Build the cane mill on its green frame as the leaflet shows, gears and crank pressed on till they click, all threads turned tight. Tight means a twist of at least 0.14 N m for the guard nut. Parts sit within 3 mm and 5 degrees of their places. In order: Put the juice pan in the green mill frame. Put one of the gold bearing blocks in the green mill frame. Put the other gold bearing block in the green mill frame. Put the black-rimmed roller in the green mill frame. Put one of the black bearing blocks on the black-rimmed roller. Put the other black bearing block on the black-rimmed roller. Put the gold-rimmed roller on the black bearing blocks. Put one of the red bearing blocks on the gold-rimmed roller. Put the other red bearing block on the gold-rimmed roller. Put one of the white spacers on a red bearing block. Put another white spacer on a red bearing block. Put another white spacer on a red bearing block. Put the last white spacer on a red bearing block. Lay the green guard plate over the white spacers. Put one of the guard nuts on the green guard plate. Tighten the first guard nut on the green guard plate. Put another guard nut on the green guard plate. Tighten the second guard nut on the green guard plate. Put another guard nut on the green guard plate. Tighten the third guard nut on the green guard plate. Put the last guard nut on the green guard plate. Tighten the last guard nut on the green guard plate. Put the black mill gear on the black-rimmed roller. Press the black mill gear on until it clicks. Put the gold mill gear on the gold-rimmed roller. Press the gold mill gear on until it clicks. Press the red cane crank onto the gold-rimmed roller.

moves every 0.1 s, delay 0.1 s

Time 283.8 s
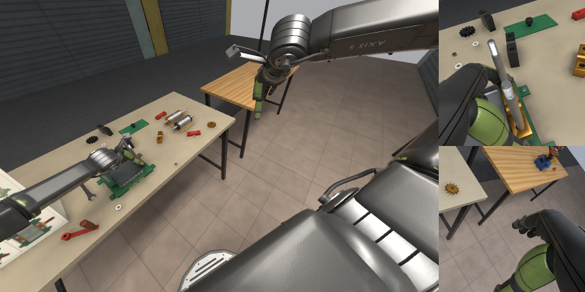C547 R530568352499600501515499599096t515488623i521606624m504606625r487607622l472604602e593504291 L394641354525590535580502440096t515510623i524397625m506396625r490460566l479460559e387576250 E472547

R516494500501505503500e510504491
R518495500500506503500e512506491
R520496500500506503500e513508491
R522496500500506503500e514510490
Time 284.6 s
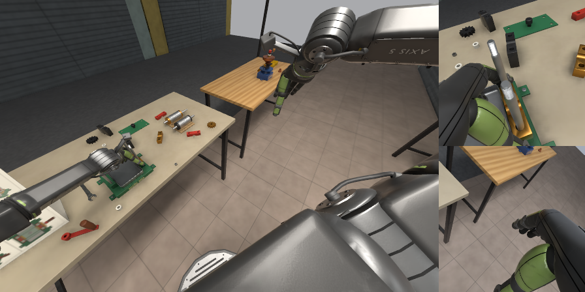C547 R547566353488599502532502595096t515488623i521606624m504606625r487607622l472604602e605511282 L394641354525590535580502440096t515510623i524397625m506396625r490460566l479460559e387576250 E472547

R519504497499505506500e516521491
R516506496498505507500e515523493
R513508495497504507500e514525495
R510509495497503507500e513526496
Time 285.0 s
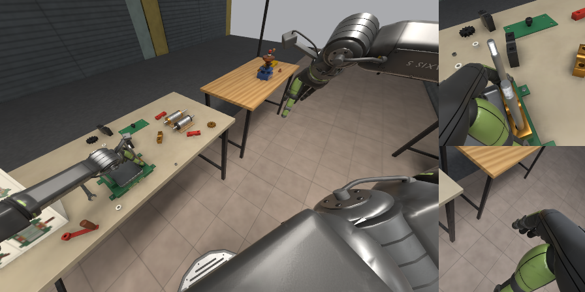C547 R554568352477597500539509592096t515488623i521606624m504606625r487607622l472604602e612521277 L394641354525590535580502440096t515510623i524397625m506396625r490460566l479460559e387576250 E472547

R507510495497502507500e511528499
R502511496496501507500e510528502
R498512496496500507500e507527505
R494512496496498507500e506529507
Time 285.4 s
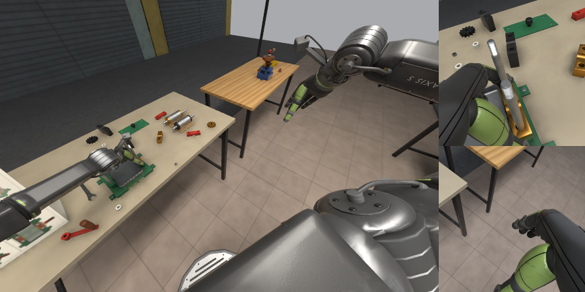C547 R556573351466594495539518590096t515488623i521606624m504606625r487607622l472604602e617532276 L394641354525590535580502440096t515510623i524397625m506396625r490460566l479460559e387576250 E472547

R489511497497497507500e503528510
R486510497497496506500e501526512
R483508497497495505500e498525516
R480506498498494504500e496521518
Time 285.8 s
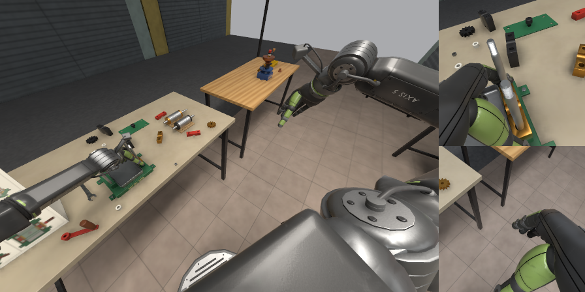C547 R551579349457590489532527591096t515488623i521606624m504606625r487607622l472604602e619544280 L394641354525590535580502440096t515510623i524397625m506396625r490460566l479460559e387576250 E472547

R479505498498493502500e495517519
R478503497498493501500e494513520
R477501497499493500500e492509521
R476500497500492499500e491506521
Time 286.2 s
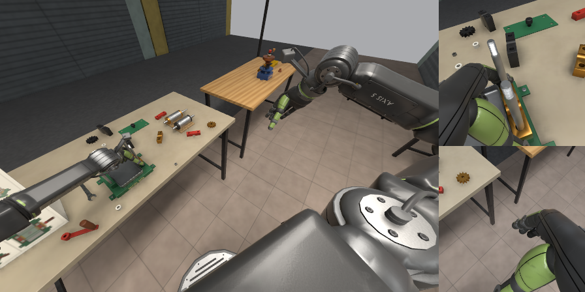C547 R542581349456588481522531593096t515488623i521606624m504606625r487607622l472604602e617552288 L394641354525590535580502440096t515510623i524397625m506396625r490460566l479460559e387576250 E472547

R477499497501492498500
R478497498502493496500
R480495498502494495500e485499523
R482494499503495494500e487491520 Le501499501
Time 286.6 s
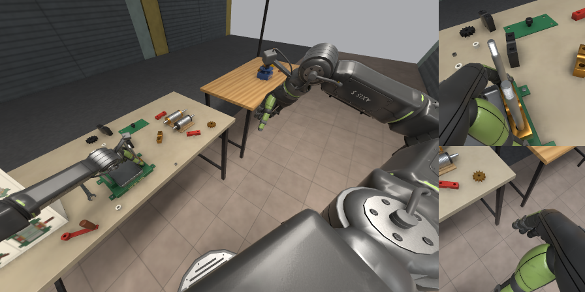C547 R532581348463590478512528595096t515488623i521606624m504606625r487607622l472604602e612554297 L394641353525590535580502440096t515510623i524397625m506396625r490460566l479460559e387576250 E472547

R484494499504496493500e487487516
R486491499505496491500e486483516 L500499498
R489490500506496491500e485482515
R492490500506498492500e488484511
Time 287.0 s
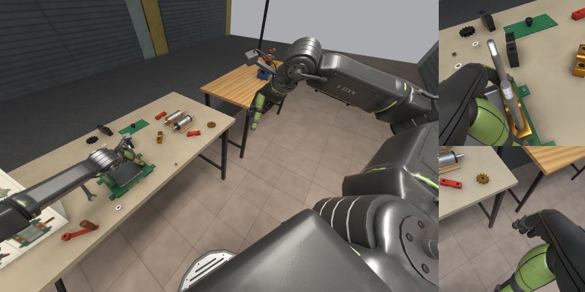C547 R526578348474595481509522597096t515488623i521606624m504606625r487607622l472604602e606549304 L394641353525590535580502440096t515510623i524397625m506396625r490460566l479460559e387576249 E472547

R494490500505499492500e490483509
R496490501505499492500e491482507
R498490501506499493500e492482504
R500490500505500493500e493484503
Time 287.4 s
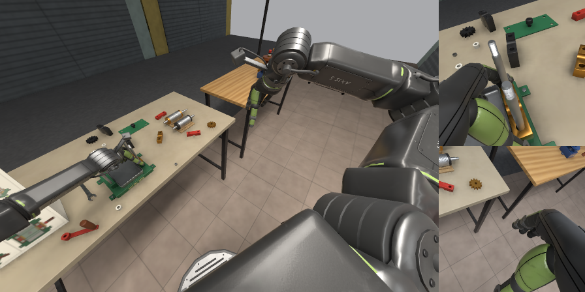C547 R525575350486598489509513599096t515488623i521606624m504606625r487607622l472604602e602542308 L394641353525590535580502440096t515510623i524397625m506396625r490460566l479460559e387576249 E472547

R500490500505500494500e494486502
R501491501505500494500e494488502
R502491501504501495500e495489501
R501492500503501496500e495489501
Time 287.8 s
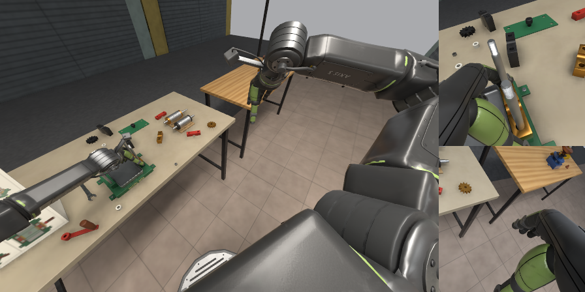C547 R526571351495600496510504599096t515488623i521606624m504606625r487607622l472604602e600536309 L394641353525590535580502440096t515510623i524397625m506396625r490460566l479460559e387576249 E472547

R501494500503501497500e496491500
R501495499502501497500
R501496499
hold
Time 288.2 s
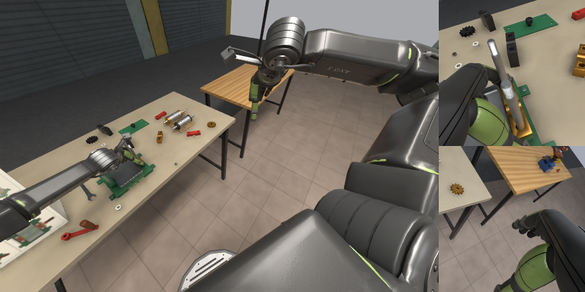C547 R527569352500600499512501599096t515488623i521606624m504606625r487607622l472604602e598532309 L394641353525590535580502440096t515510623i524397625m506396625r490460566l479460559e387576249 E472547

hold
hold
R500499498501500500500
hold
Rr500499500
